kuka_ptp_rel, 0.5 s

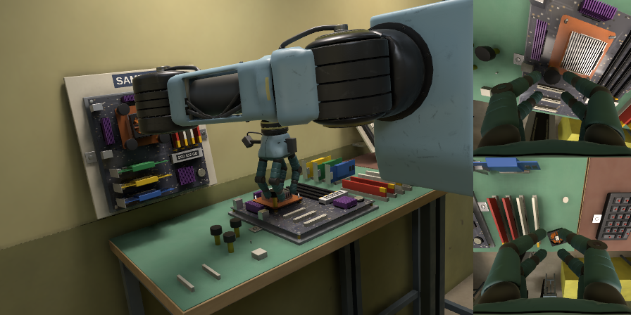R joints 99 82 -96 123 -87 92 -49, 385 -326 126, 0 0 -100, 0 -100 0, 16, tips 19 -16 131, 19 16 131, -19 16 131, -19 -17 131. L joints 88 30 -93 107 -93 86 2, 421 58 74, 0 0 -100, 27 -96 0, 31, tips 18 23 131, 19 -23 131, -19 -23 131, -19 23 131. Torso joints 687. Base. Camera -227 592 350, 82 -54 -22, -57 -82 -11

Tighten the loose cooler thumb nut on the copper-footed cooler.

R: PTP_REL {A1 0.17, A2 -0.03, A3 0.15, A4 -0.01, A5 0.19, A6 0.25, A7 0.03}
L: PTP_REL {A1 -0.06, A2 -2.90, A3 0.52, A4 -5.30, A5 0.34, A6 0.31, A7 61.88}
L: GRIP(30.1)
SET_torso({t1 -1.7})
